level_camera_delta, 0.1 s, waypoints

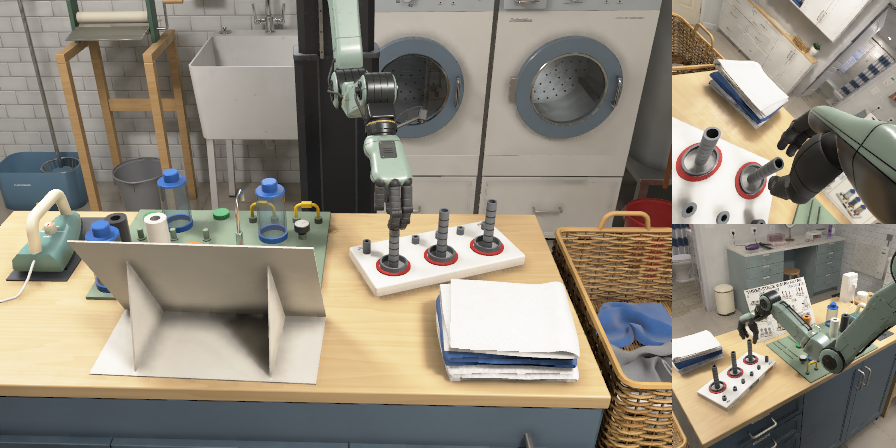R 108 704 1226, -2 100 -2, 14 -2 -99, 44, tips 19 25 148, 30 88 150, 8 88 149, -13 49 79. Camera 1725, -1 51 86, 100 2 0

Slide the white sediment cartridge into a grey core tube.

R482480499500500500519t500489500i500510500m500511500r500500500
